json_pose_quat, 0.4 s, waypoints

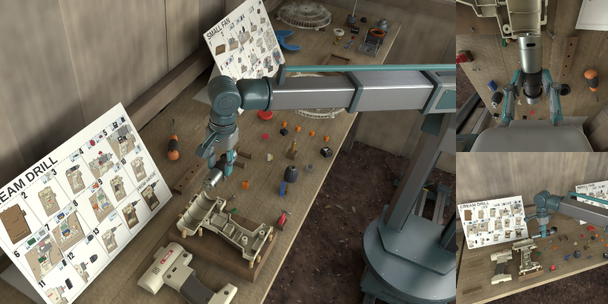R 605 -640 119, 0 0 -100, 0 -100 0, 37. Base. Camera 1345 -275 920, -67 -31 -67, -46 89 5
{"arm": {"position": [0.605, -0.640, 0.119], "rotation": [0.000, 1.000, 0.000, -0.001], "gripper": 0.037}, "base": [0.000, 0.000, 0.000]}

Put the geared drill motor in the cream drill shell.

{"arm": {"position": [0.712, -0.632, 0.125], "rotation": [0.000, 1.000, 0.000, 0.001], "gripper": 0.000}}
